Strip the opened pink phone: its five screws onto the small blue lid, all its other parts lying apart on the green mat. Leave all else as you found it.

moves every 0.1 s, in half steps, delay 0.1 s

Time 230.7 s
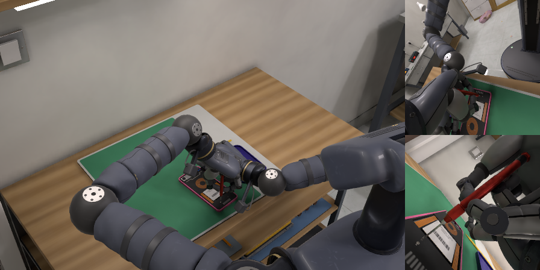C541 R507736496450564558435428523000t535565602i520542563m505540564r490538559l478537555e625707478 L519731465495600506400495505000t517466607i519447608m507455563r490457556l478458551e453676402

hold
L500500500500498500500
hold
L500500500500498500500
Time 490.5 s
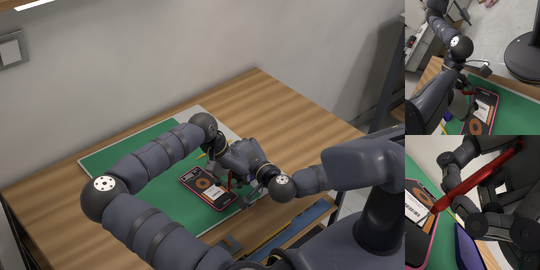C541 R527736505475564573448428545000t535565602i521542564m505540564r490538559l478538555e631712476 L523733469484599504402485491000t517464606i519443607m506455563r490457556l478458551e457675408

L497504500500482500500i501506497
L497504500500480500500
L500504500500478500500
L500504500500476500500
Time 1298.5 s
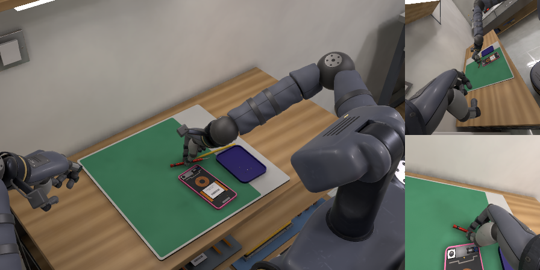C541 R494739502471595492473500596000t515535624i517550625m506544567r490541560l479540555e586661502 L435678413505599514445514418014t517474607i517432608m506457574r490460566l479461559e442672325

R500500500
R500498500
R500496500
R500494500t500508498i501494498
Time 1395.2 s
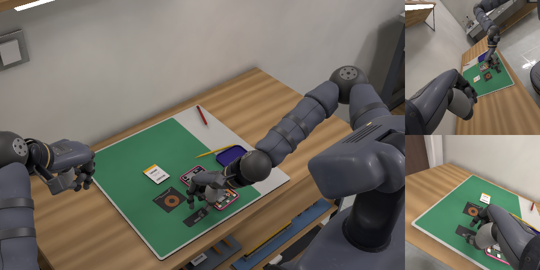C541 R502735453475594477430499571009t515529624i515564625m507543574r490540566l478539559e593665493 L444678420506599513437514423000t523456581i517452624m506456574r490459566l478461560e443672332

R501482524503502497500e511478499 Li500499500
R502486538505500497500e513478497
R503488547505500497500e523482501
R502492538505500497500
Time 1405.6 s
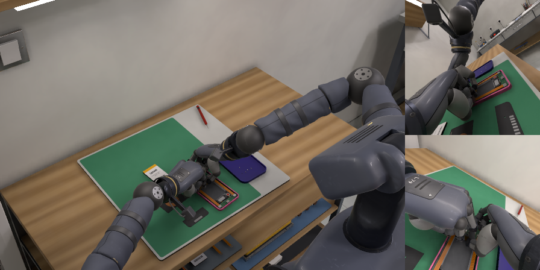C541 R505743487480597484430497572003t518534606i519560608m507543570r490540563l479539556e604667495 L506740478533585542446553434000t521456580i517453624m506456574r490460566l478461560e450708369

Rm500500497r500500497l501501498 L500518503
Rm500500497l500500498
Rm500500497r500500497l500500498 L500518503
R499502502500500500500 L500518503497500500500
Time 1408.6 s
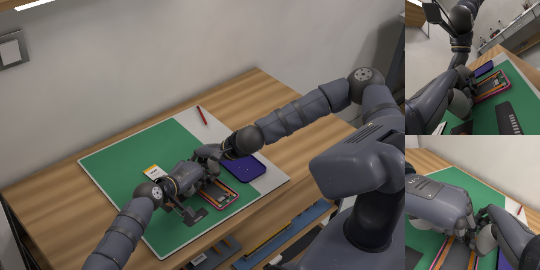C541 R505743487480597485430497572004t518533606i519560609m507545563r490543556l478542551e604668495 L506741478533585541446553434000t521456580i517451625m506456574r490460566l478461560e450708369

Li499494501
Li499493501
Rt501508496i501491495
Rt500503499i500497499
Rt500499500i500501500
Rt500497501i500502500 Li498493501
Rt500496502i500503500 Li498492501
Rt500498500
Ri500502500m500500501
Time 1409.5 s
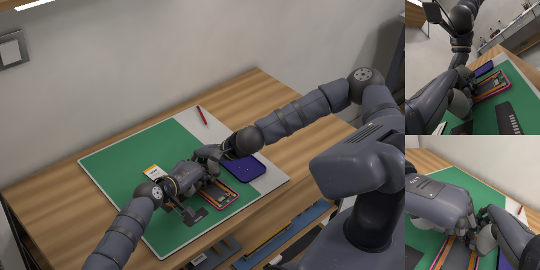C541 R505743487480597485430497571007t518532607i518562609m507545563r490543556l478542551e604668495 L506741478533585541446553434000t521456580i517451625m506456574r490460566l478461560e450708369

hold
Rm500499504r500498504l500499503
Rm500499504
Rr500498502l501498502 L502514504
R500500503r500500501l500499501 L502504504
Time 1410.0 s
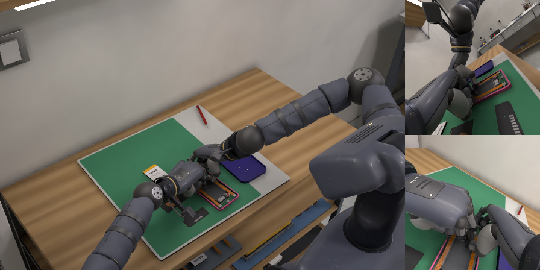C541 R505743487480597485430497572008t518531606i518564609m507544566r490541559l478541553e604668495 L506741478533585541446553434000t521456580i517450625m506456574r490460566l478461560e450708369

R500496503 L502488501
R500488503l500500501 L494468495
R500482500i500500499 L483448483i500499500
R500486497m500499503r500500502l501500502 L465442463i500503499e479468459
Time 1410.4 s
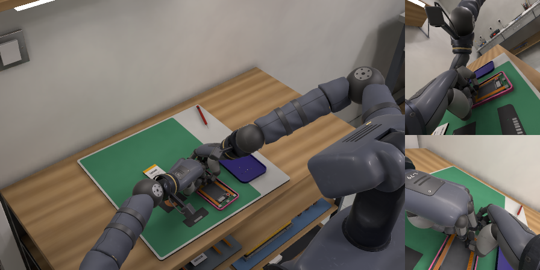C541 R505742487480597484430497572008t518531606i518564609m507544567r490541560l478540554e605667495 L505738478533585540446552434000t521456580i516448626m506456574r490460566l478461560e449705369

Ri499500499m500499505l500500503 L448442449i501503499e478468442
Rm500500505 L439446442499498502500e479470431
Rm500500504r500500502l500500502 L437448438497494500500e482466425
Rl500500502 L438456433493490502500
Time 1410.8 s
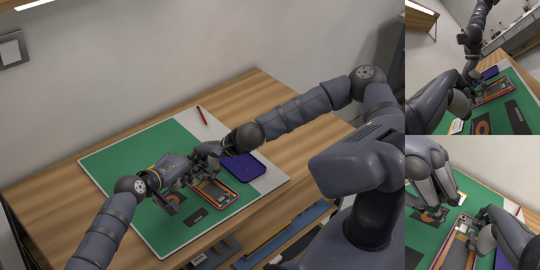C541 R504741487480597485430497572008t518531606i518564608m507543572r490541562l478540557e605666495 L495725468532586541447552433000t521456580i518454624m506456574r490460566l478461560e445698357

Rr500500502 L437460432492488504500i499498501
Rr500500502l501500501 L435464431492486504500
L435464431492484504500
Rr500500502l501499501 L437464432489484504500
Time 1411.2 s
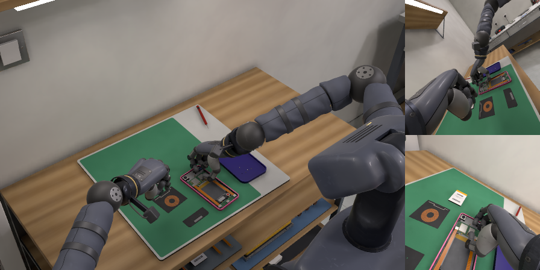C541 R505741487480597485430497572008t518531606i518564608m507543574r490541564l478540559e605666495 L481716453526588539452547426000t521456580i517452624m506456574r490460566l478461560e443691339

Rr500499501 L437464432489486504500
Rr500499501 L435464431492486504500
L435466431492484504500
L437464432491484505500
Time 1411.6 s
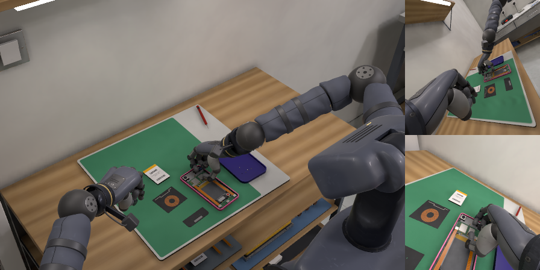C541 R505741487480597485430497572008t518531606i518564608m507543574r490540566l479539560e605666495 L466708437519591536460541418000t521456580i517452625m506456574r490460566l478461560e445685323

L437464432491484505500
L437464432492484504500
L437466432490486502500
L440468437492486504500
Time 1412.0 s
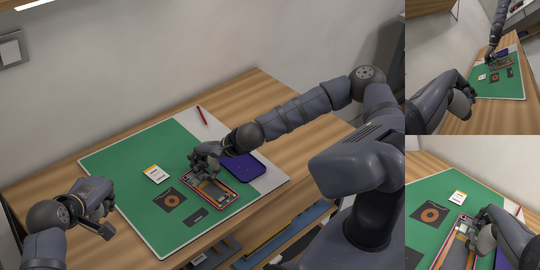C541 R505741487480597485430497572008t518531606i518564608m507543574r490540566l479539560e605666495 L452700422512594532470534411000t521456580i517452625m506456574r490460566l478461560e450681310

L450472448492488504500
L471484469
hold
hold
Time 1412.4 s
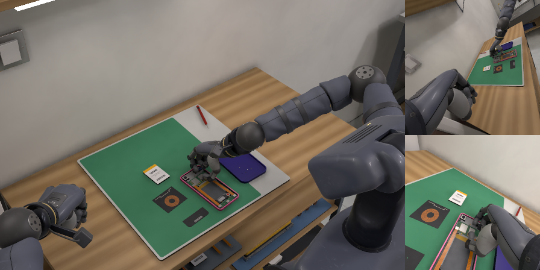C541 R505741487480597485430497572008t518531606i518564608m507543574r490540566l479539560e605666495 L442695411508596528476529407000t521456580i517452625m506456574r490460566l478461560e453679304

hold
hold
hold
R501498498e498494499
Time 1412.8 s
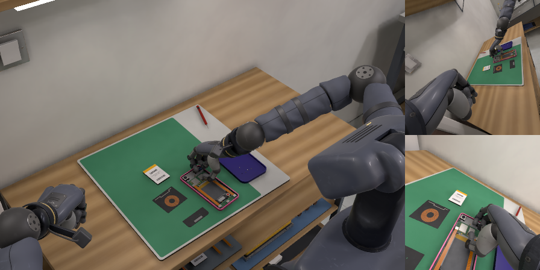C541 R505741487480597485430497572008t518531606i518564608m507543574r490540566l479539560e605666495 L441695411508596528476529407000t521456580i517452625m506456574r490460566l478461560e453679304

Re498494499
hold
hold
R504492498503486500500t500502499i500498499
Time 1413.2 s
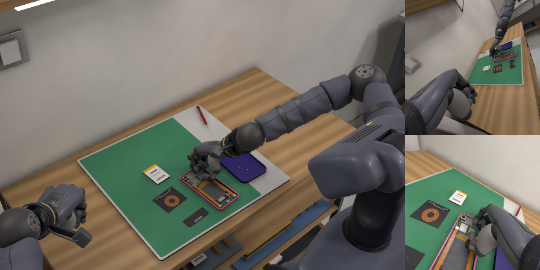C541 R505741487480597485430497572008t518531606i518564608m507543574r490540566l479539560e605665495 L442695411508596528476529407000t521456580i517452625m506456574r490460566l478461560e453679304

R508486494504472498500t501508497i502492497m500500499r500500498l500500498
R511484493503466497500t500502499i500498499m500500501r499500500l500500499
R511486493503464497500t500508497i501493497m500500499r500500499l500500498e512470495
R509488495501464498500t499499502i499501502m500500501r500500501l500500501
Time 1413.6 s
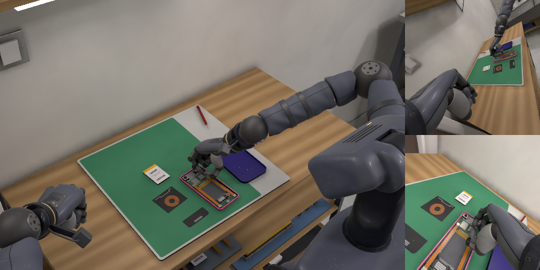C541 R507738485485597483417497556001t518535605i519559606m507543574r490540565l479539559e607662495 L442695411508596528476529407000t521456580i517452625m506456574r490460566l478461560e453679304

R509492495503466497500t500501500i500497500m500500499e514490499
R509496495504466498500t501507497i501491497m500500497r500501498l500501498e516508503
R509496495504464498500t500498501i500501501m500500501r500500501l500500501e513512503
R508498496503464497500e507514504
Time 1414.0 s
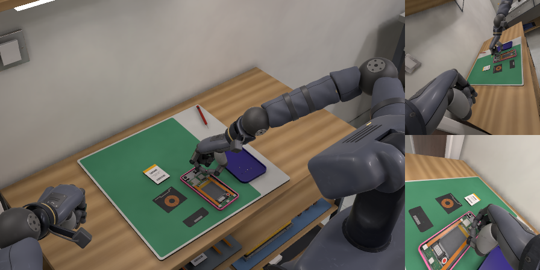C541 R509736484491598482405497532000t518540604i519553605m507543572r490541564l478539558e610660494 L442695411508596528476529407000t521456580i517452625m506456574r490460566l478461560e453679304

R509500495503464497500l500500502e509520505
R511500493504464498500e511528506
R509500492503464500500e511530506
R509500495503464500500l501500500e503530505
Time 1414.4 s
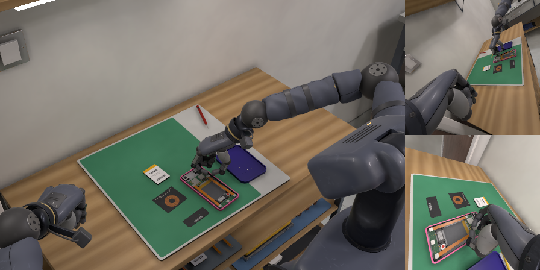C541 R511736483497599483400498506001t517535606i519559608m507543574r490540566l478539560e612664495 L441695411508596528476529407000t521456580i517452625m506456574r490460566l478461560e453679304

R509500495504464498500 L500500500
R509500492503464497500
R509500492503464497500
R509500492504464498500
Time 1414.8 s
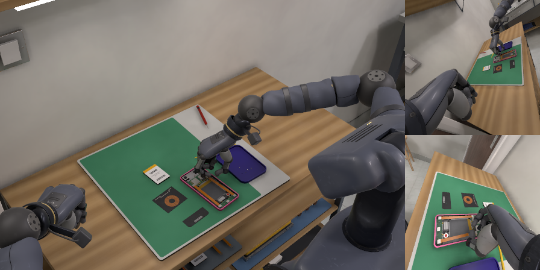C541 R513736482503599485402500479002t517534606i519559608m507543574r490540566l479539560e612670496 L441695411508596528476529407000t521456580i517452625m506456574r490460566l478461560e453679304

R509500495504466498500
R509500495503466497500
R511500493503464497500e483504499
R509500492504464498500 Le501500498
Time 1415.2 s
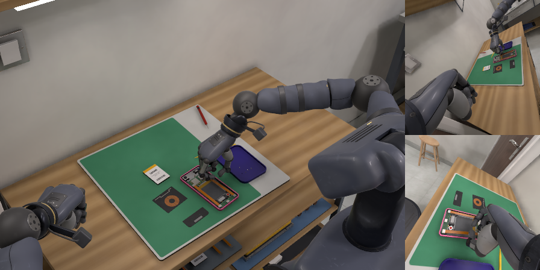C541 R515736480508599489411502454002t517534606i519559608m507543574r490540566l479539560e610674497 L442695411508596528476529407000t521456580i517452625m506456574r490460566l478461560e453679304

R508500494504466498500
R508500494503466497500
R509506495503468497500
R505512497501478498500
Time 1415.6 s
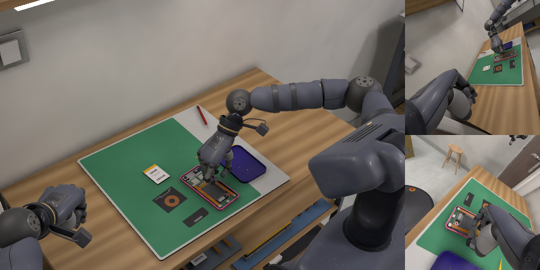C541 R517736479512599494426505433002t517534606i519559608m507543574r490540566l479539560e605675496 L442695411508596528476529407000t521456580i517452625m506456574r490460566l478461560e453679304

R505518497501490498500
R504514498500496500500
hold
hold
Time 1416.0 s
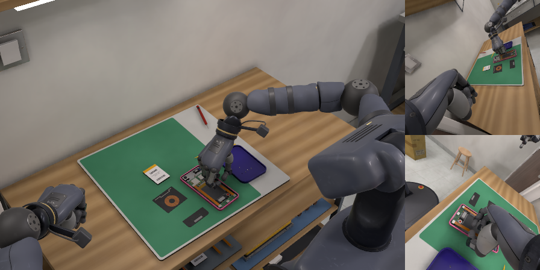C541 R518739479513599496432506427002t517534606i519559608m507543574r490540566l479539560e604677496 L442695411508596528476529407000t521456580i517452625m506456574r490460566l478461560e453679304

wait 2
R500506500
R499514502
R499514502
R500510500
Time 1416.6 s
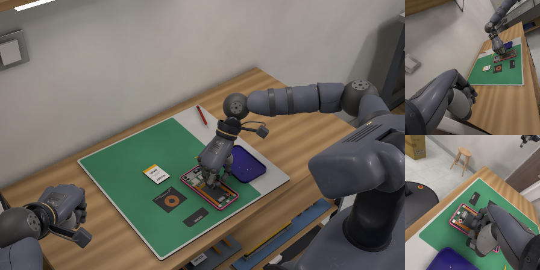C541 R518741479513599496432506427002t517534606i519559608m507543574r490540566l479539560e603678496 L442695411508596528476529407000t521456580i517452625m506456574r490460566l478461560e453679304

R501506498
R501506498
R500504500
hold
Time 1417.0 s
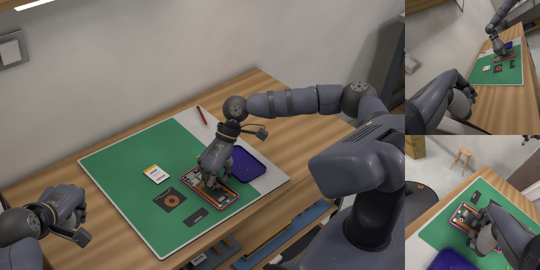C541 R518742479513599496432506427002t517534606i519559608m507543574r490540566l479539560e603679496 L441695411508596528476529407000t521456580i517452625m506456574r490460566l478461560e453679304

hold
hold
R500500500
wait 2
Rt500505500i500495500
hold
R500502500i500495500
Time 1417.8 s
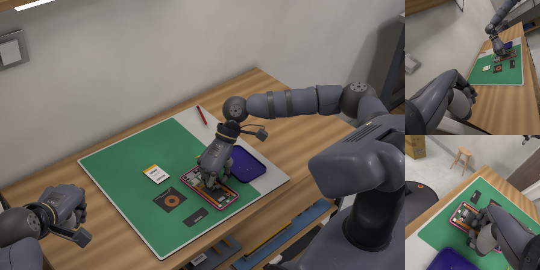C541 R518743479513599496432506427000t517538606i519556608m507543574r490540566l479539560e603679496 L441695411508596528476529407000t521456580i517452625m506456574r490460566l478461560e453679304

Ri501495500
Rt500502500
Rt500503500
Rt500504500
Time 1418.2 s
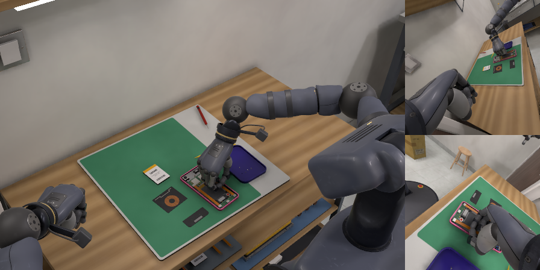C541 R518743479513599496432506427000t518539606i519552608m507543574r490540566l479539560e603679496 L441695411508596528476529407000t521456580i517452625m506456574r490460566l478461560e453679304

Rt500501499i500497498m500500499r500500499l500500499
Rt501503498i501495497m500500497r500500497l500500497
hold
Rm500500497r500500497
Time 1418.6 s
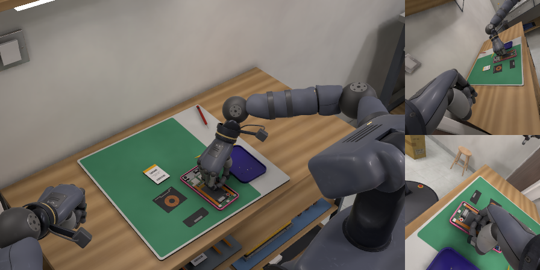C541 R518743479513599496432506427000t518540606i520551608m507543572r490540564l479539558e603679496 L441695411508596528476529407000t521456580i517452625m506456574r490460566l478461560e453679304

Rm500500497r500500497l501500498
Rm500500497r500500497l501501498
Rm500500497r500500497l501501498
Rm500500497r500500497l500500498
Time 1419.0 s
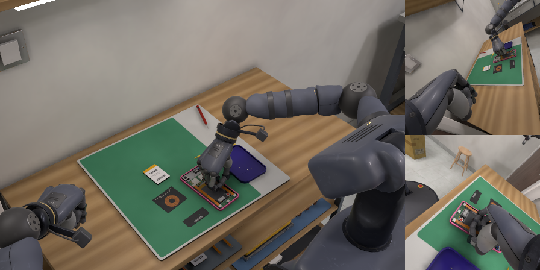C541 R518743479513599496432506427000t518540606i520551608m507543569r490540561l479540555e603679496 L441695411508596528476529407000t521456580i517452625m506456574r490460566l478461560e453679304

Rm500500497r500501498l500500498
hold
Rm500501498r499501499l500501499
Rr499501499l500501499
hold
Rr500501499
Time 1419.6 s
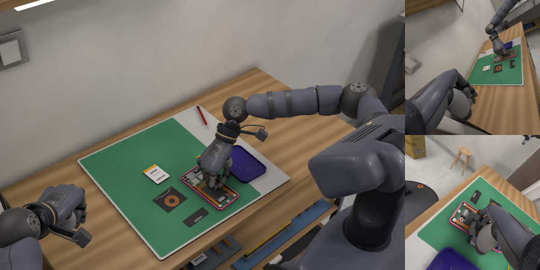C541 R518743479513599496432506427000t518540606i520551608m507544565r490542558l478541552e603679496 L441695411508596528476529407000t521456580i517452625m506456574r490460566l478461560e453679304

Rr500501499
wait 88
Rt500501499i500499499m500500502r500500502l500500501
Rt500497500i499504500m500500506l500500503
Rt500495500i499507500m499501507r500500505l500499503
Ri499507500m499500506r500499504l501498506
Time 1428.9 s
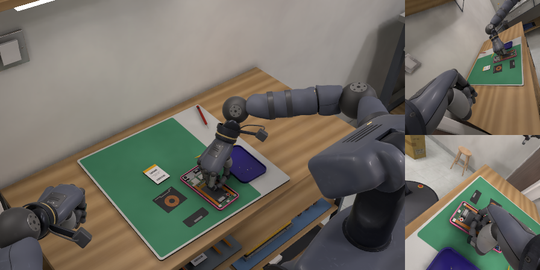C541 R518743479513599496432506427000t518539606i520553608m507544568r490542559l478541554e603679496 L441695411508596528476529407000t521456580i517452625m506456574r490460566l478461560e453679304

Rt500496501m500499505
Ri499502500m500500502r500500502
Rm500500501r500500502
Rt500498501r500500502
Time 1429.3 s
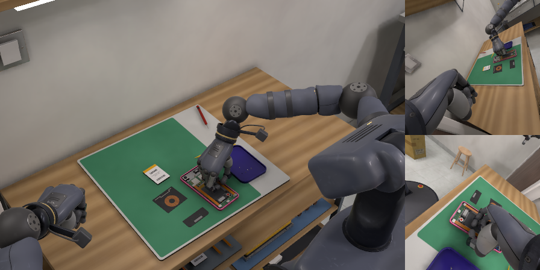C541 R518743479513599496432506427001t518535606i519559608m506544574r490541563l479539559e603679496 L441695411508596528476529407000t521456580i517452625m506456574r490460566l478461560e453679304

hold
Rr500499501
R500498500r500499501
R500498500501500498500t499499500
R496498502504500495500r500500501
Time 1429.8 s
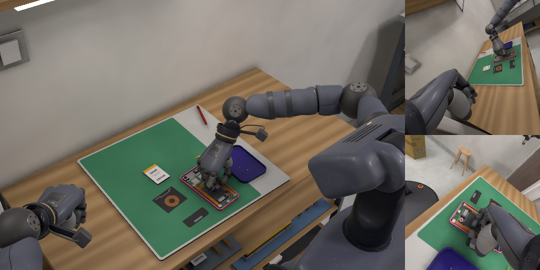C541 R518743479513599496432506427003t518534607i518559608m506544574r490540565l479539559e603679496 L441695411508596528476529407000t521456580i517452625m506456574r490460566l478461560e453679304

R493498505505500491500t500501500
R492498506506500489500
R492502506505500491500
hold
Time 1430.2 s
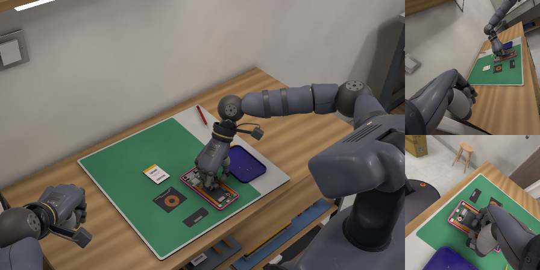C541 R517742480518598499432512428002t517534607i518559608m506544574r490540566l479539559e599678496 L441695411508596528476529407000t521456580i517452625m506456574r490460566l478461560e453679304

R500504500
hold
R500502500
hold
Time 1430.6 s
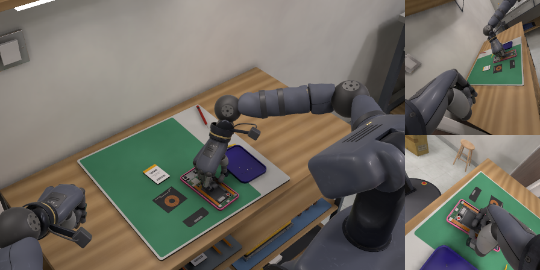C541 R517743480520598500432514428002t518535607i518559608m506544574r490540566l479539559e598678495 L442695411508596528476529407000t521456580i517452625m506456574r490460566l478461560e453679304

hold
hold
hold
hold
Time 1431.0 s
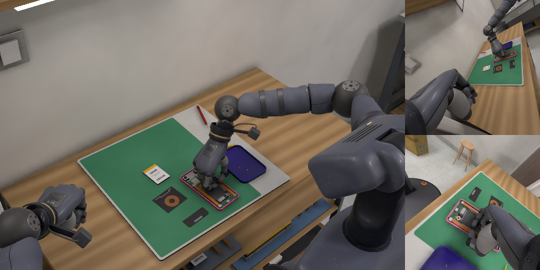C541 R516743480520598500432514428002t518535606i518559608m506544574r490540566l479539559e598678495 L442695411508596528476529407000t521456580i517452625m506456574r490460566l478461560e453679304

hold
hold
hold
hold
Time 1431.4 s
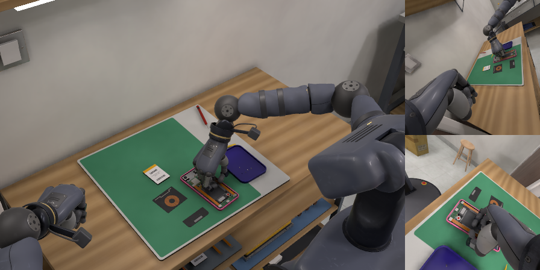C541 R516743480520598500432514428002t518535606i518559608m506544574r490540566l479539559e598678495 L441695411508596528476529407000t521456580i517452625m506456574r490460566l478461560e453679304

hold
R498502499
R497500497
R497500495t499500500
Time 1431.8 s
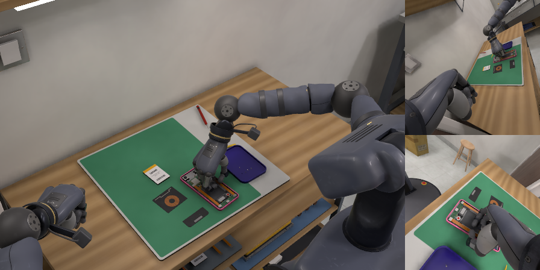C541 R516743480520598500432514428002t518535606i518559608m506544574r490540566l479539559e598678495 L442695411508596528476529407000t521456580i517452625m506456574r490460566l478461560e453679304

hold
R497500497
R497500497
R497500497
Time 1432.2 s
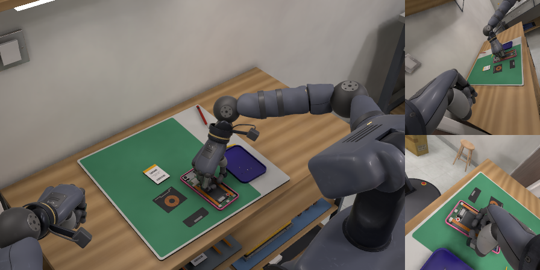C541 R516743479520598500432514428002t517535606i518559608m506544574r490540566l479539559e597678495 L441695411508596528476529407000t521456580i517452625m506456574r490460566l478461560e453679304

Rt500499500
hold
Rt501500500
hold
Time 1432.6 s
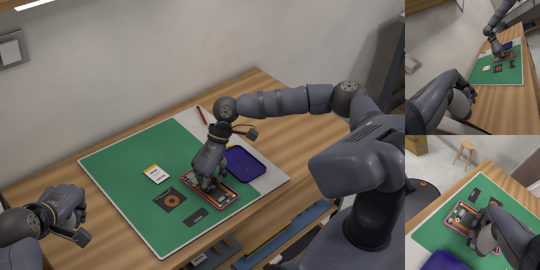C541 R515743479520598500432514428002t517534606i518559608m506544574r490540566l479539559e597678495 L441695411508596528476529407000t521456580i517452625m506456574r490460566l478461560e453679304

hold
hold
hold
hold
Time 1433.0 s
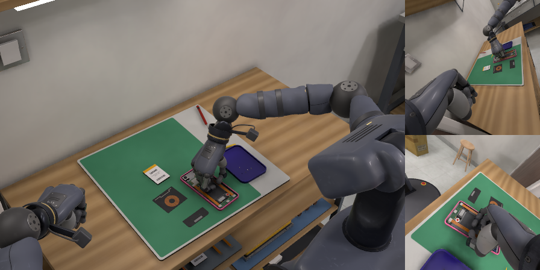C541 R515743479520598500432514428002t518535606i518559608m506544574r490540566l479539559e597678495 L441695411508596528476529407000t521456580i517452625m506456574r490460566l478461560e453679304

hold
hold
hold
hold
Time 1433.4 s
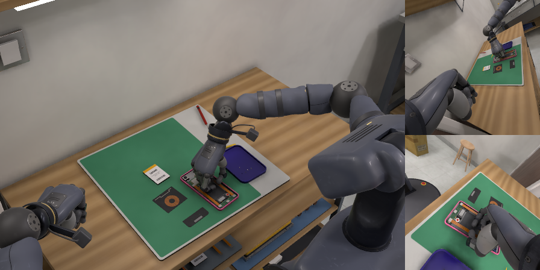C541 R515743479520598500432514428002t518535606i518559608m506544574r490540566l479539559e597678495 L441695411508596528476529407000t521456580i517452625m506456574r490460566l478461560e453679304

R500496500
R503496503500504500500
R505498504500506500500
R506500505500506500500
